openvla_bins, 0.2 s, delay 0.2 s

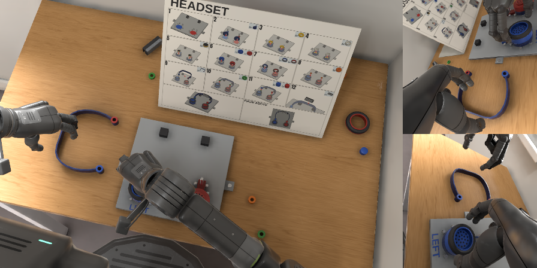R -140 114 1044, -1 35 93, -68 -68 25, 68, tips 15 4 124, 24 87 126, 6 88 125, -10 41 66, -21 40 59. L -330 13 1044, 0 35 94, -89 43 -17, 62, tips 15 -8 125, 24 -85 125, 6 -85 126, -10 -40 66, -22 -39 59. Base. Camera 1083, 1 -36 -93

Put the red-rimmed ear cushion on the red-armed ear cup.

142 123 121 128 131 137 177 128 128 128 128 128 128 128 128 128 128 128 128 128 128 128 128 128 128 128 128 128 166 128 128 128 128 128 128 128 128 128 128 128 128 128 128 128 128 128 128
